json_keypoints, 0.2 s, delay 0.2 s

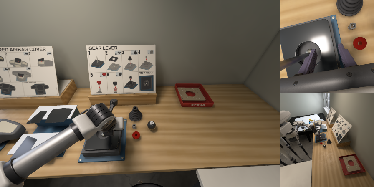R 558 184 91, 42 7 -91, 20 -98 2, 52. Base. Camera 254 13 575, 76 12 -63, 15 -99 0
{"arm": {"points": [508.0, 176.2, 199.8, 551.0, 219.7, 90.4, 565.2, 148.8, 91.7]}, "base": [0.0, 0.0, 0.000]}

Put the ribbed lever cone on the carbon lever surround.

{"arm": {"points": [556.9, 135.2, 236.8, 590.2, 177.3, 123.5, 604.5, 106.4, 124.5]}, "base": [0.1, 0.0, 0.000]}
